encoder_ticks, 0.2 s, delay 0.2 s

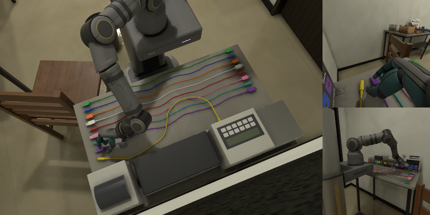R joints 60 71 48 88 66 -81 8, 468 -356 45, 43 -51 -75, -77 -64 0, 13, tips 12 21 104, 12 57 106, 5 36 62. Torso joints 576. Base. Camera 732 -175 974, -34 9 -94, 37 93 -5
2728,2859,2591,3051,2802,1129,2144,13,12,21,104,12,57,106,5,36,62,576,0,0,2048

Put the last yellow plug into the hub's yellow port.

2670,2929,2549,2938,2749,1129,2205,22,12,15,104,12,63,105,5,37,62,576,0,0,2048
